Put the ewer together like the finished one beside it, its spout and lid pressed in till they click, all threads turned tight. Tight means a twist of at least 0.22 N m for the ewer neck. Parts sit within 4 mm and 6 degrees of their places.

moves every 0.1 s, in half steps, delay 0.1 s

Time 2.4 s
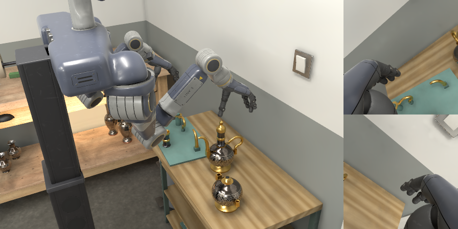C528 R550643516500600500592500538096t515488623i523605624m505606625r487583622l473592607e475646493 L488649592500600500408500462096t515512623i521394624m504394625r487393622l472396602e408650580

Rr504472453l505458454
Rr502494474l503485462
Rr500499492l500501482
Rr500500494l501501493
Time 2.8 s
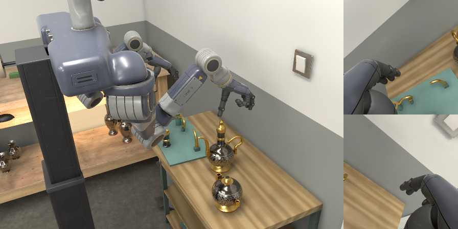C528 R550643516500600500592500538096t515488623i524605624m506606625r490540571l478538564e475646493 L488649592500600500408500462096t515512623i521394624m504394625r487393622l472396602e408650580

hold
Rr500500498 Li501500500r500507501l500501500
Rr500500499 Li502500500m501500500r500533498l502518507
Lm502500500r502561474l505549500
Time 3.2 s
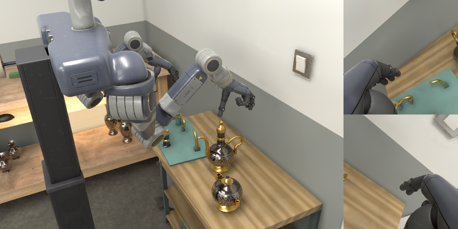C528 R550643516500600500592500538096t515488623i524605624m506606625r490540567l479539560e475646493 L488649592500600500408500462096t515512623i522395624m504394625r487398622l472397603e408650580

Li502500500r502554453l507562474
Lr504529453l505542454
Lr502506474l503513462
Lr500501491l501500483
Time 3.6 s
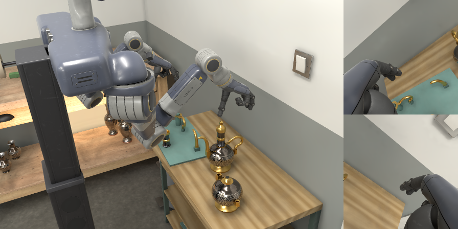C528 R550643516500600500592500538096t515488623i524605624m506606625r490540566l479539559e475646493 L488649592500600500408500462096t515512623i524395624m506394625r490460574l478462571e408650580

Lr500500495l501500494
R500506491t500507501i500490501m500492500 L503504497500504500500t500493501i500510501m500508500r500499496l500500496
R504518479503500501500t500512501i500485501m500488500 L512518497499510498500t500488501i500515501m500512500r500499497
R510532463505500502500t500512501i500487500m500488500 L520534496497516497500t500488501i500513500m500512500
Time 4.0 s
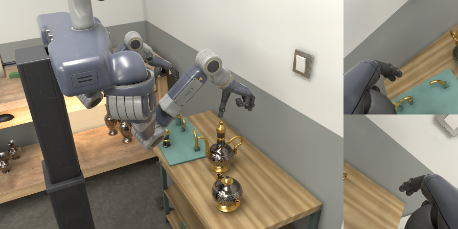C528 R550644515500600500592500538093t515492624i524599626m506602625r490540566l479539559e475647493 L489650592500600500407500464093t515508624i524401626m506399625r490460567l479461560e408651580

R513546451505500502500t500512500i500489500m500488500 L529548496496524495500t500488500i500511500m500512500
R515558443505500502500t500512500i500495500m500488500 L534556498495530493500t500487500i500512500m500512500
R516566436507500501500t500506500i500495500m500495500 L536562497495534493500t500487500i500512500m500512500
R517570434508500503500t500505500i500496500m500495500 L539566498495536493500t500488500i500512500m500512500
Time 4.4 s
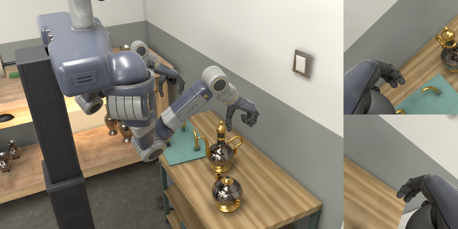C528 R554656505498600504592500538063t515508624i524586625m506586625r490540566l479539559e474653485 L496661592503600495402502483060t515492624i524418625m506415625r490460566l479461559e408654574

R516570432508500503500t500505500e489530444 L539568498495536493500t500489500i500505500m500511500e508500503
R516570432508500503500t500501500 L539568498495534493500t500497500i500504500m500505500e510496513
R517568434508500503500t500506500i500496500m500496500 L539568498495534493500t500498500m500504500
R517568434508500503500t500499500i499500500m500499500 L540566498494536492500m500501500
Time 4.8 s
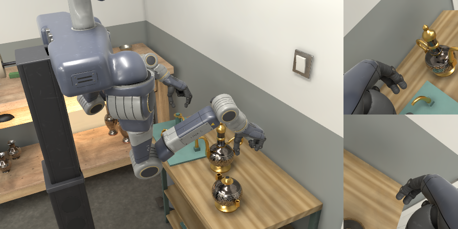C528 R557671491495599510592500538056t515511624i524582625m506583625r490540566l479539559e472660472 L505676592505599490401506510040t515481624i524427625m506426625r490460566l479461559e410655574

R516570432508500503500t500499500i500501500 L541566499494536492500t501490498i499505499m500506498r500500498l500500499
R516572432507500501500t500498500 L541566499495534493500t500497500i500502500m500502500r499500500l501500500
R517570434507500501500m500501500 L539566500497534493500i500499500m501499500r500500501
R514574442508500503500 L537564499497534493500t499503501r500500501l500500501
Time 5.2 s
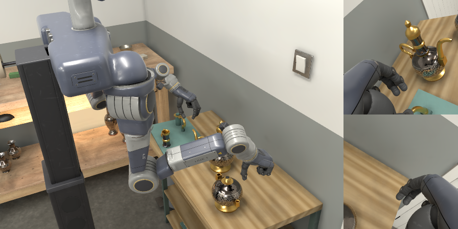C528 R561687476493599515592500539055t515512624i524582625m506582625r490540566l479539559e470664460 L514691592506598483407512536032t515476624i524430625m506430625r490460565l479461559e417653580

R509580457e496504482 L530560500496528495500
R504582474503500501500e491504480 L522552499497518497500
R498574495e486504473 L508540499498508496500
R493558505e486502473 L499526498501502497500
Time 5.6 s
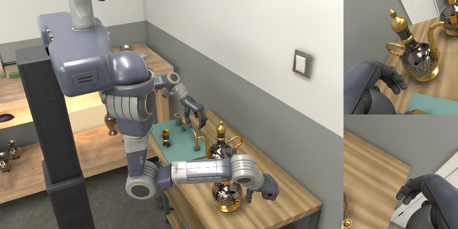C528 R563705469491598519592501539056t515512624i524582625m506582625r490540566l479539559e469665455 L521704592506598479416516551036t515478625i524428625m507427625r490460566l478461560e428650586

R492540508e489502481
R493524505
hold
hold
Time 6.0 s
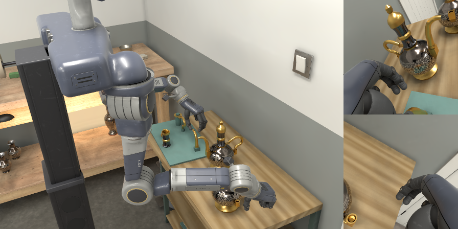C528 R562712470492598519592500539056t515512624i524582625m506582625r490540566l479539559e467666450 L521706592507598479416517552036t515478625i524428625m507427625r490460566l478461560e429651585

hold
hold
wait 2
L497498497
R497498499
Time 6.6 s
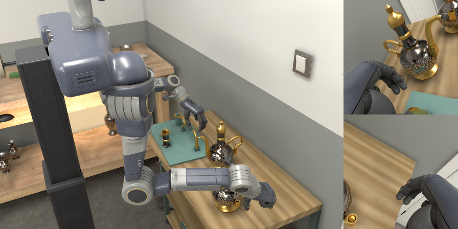C528 R562712470492598519592500539056t515512624i524582625m506582625r490540566l479539559e466666449 L521706592507598479416517551036t515478625i524428625m507427625r490460566l478461560e429651585

hold
hold
L499514498
L499532498500502500500
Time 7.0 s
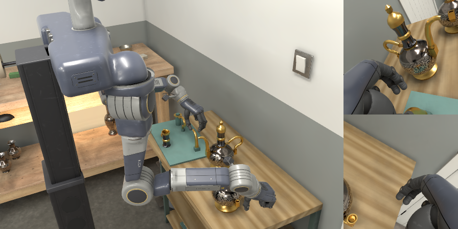C528 R562712470492598519592500539056t515512624i524582625m506582625r490540566l479539559e466666449 L520706591507598479416517551036t515478625i524428625m507427625r490460566l478461560e429651585

L499544498
L499546498
L499538498e513498501
L497526499
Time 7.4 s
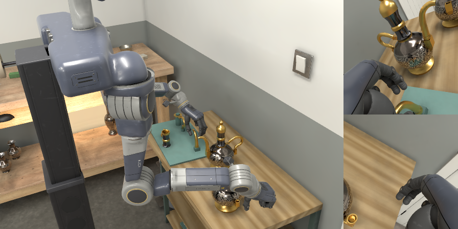C528 R562712470492598519592500539056t515512624i524582625m506582625r490540566l479539559e466666449 L520715591506598479416517552036t515478625i524428625m507427625r490460566l478461560e432652584

L498512501
hold
L499498498
Lt500495500i500504500m500504500
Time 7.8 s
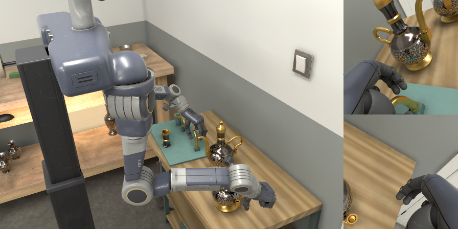C528 R562712470492598519592500539056t515512624i524582625m506582625r490540566l479539559e466665449 L520719592507598479416517552036t515478625i524428625m507427625r490460566l478461560e433651584

Lt500494500
Lt500494500i500505500m500504500
Lt500495500i500505500m500504500
Lt500495500i500505500m500504500
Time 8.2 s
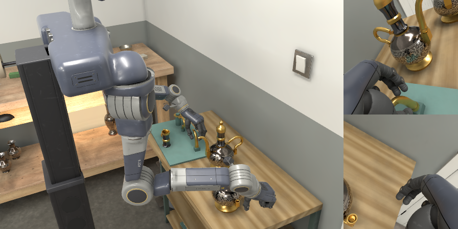C528 R562712470492598519592500539056t515512624i524582625m506582625r490540566l479539559e466665449 L520719592506598479416517552025t515472625i524432625m507432625r490460566l478461560e433651584

Lt500496500i500505500m500504500
Lt500495500i500505500m500504500
Lt500495500i500505500m500504500
Lt500495500i500505500m500504500
